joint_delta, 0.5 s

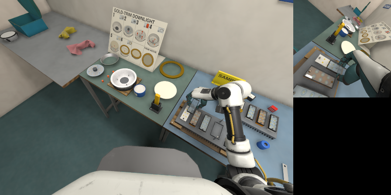R joints 9 25 119 55 -94 -35, 419 -230 82, 1 0 -100, 53 85 0, 29, tips 15 23 124, 24 67 126, 6 68 125, -10 43 56, -22 42 51. Torso joints 376. Base. Camera 73 0 646, 56 4 -83, 7 -100 0

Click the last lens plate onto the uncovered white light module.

R447451562462480494485t501511498i499494499m500496499r500500500l500500500 B500500500
